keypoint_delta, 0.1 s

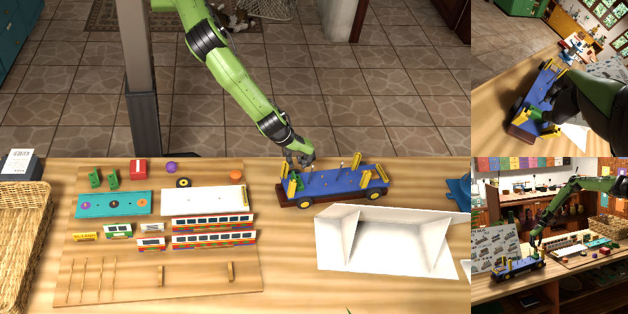R 239 1012 965, 2 100 -2, 99 -2 17, 19, tips 15 30 124, 24 64 126, 6 65 126, -10 40 66. Base. Camera 1172, 3 72 70, 100 -4 0

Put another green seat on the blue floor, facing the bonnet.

R502495498494501503503501505t500498500i500502500m500500500r500500500 B500500500
